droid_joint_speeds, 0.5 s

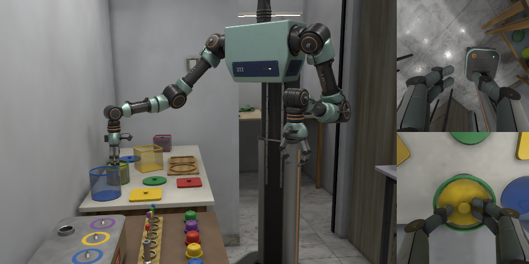R joints 26 31 55 28 -85 -63, 510 -508 896, 0 0 -100, 70 71 0, 31, tips 0 -25 145, 12 23 146, -12 23 146. L joints -26 10 137 10 -111 98, 261 257 972, 0 0 -100, 0 -100 0, 31, tips 0 24 146, 12 -23 147, -12 -23 147. Torso joints 870. Base. Camera 1410 800 1323, -74 -65 -19, -66 75 -3

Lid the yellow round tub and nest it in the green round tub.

[-0.01, 0.00, 0.01, 0.00, 0.00, 0.00, 1.00, 0.000, 0.052, -0.020, 0.000, -0.042, -0.013, 0.000, -0.042, -0.014, 0.00, 0.00, 0.00, 0.00, 0.00, 0.00, 0.76, 0.000, 0.000, 0.000, 0.000, 0.000, 0.000, 0.000, 0.000, 0.000, 0.000, 0.000, 0.000, 0.000]
